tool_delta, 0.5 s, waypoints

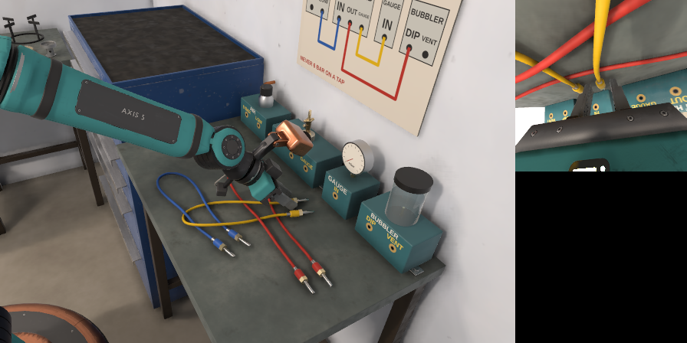R 93 587 695, 69 70 17, -24 0 97, 32. Camera 606, 2 59 80, 100 -4 0

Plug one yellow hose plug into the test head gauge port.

R501499500500500500470
